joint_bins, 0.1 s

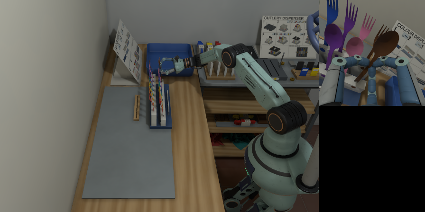R joints 63 66 61 98 69 -36, 520 -560 1009, 97 9 -22, 9 -100 -3, 7, tips 0 -14 132, 9 5 131, -9 6 131. Torso joints 303. Base. Camera 523 910 1973, -1 -76 -65, -100 -1 2

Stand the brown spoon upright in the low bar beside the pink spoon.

128 129 127 128 128 128 0 128 128 128 128 128 128 128 128 128 128 128 128 128
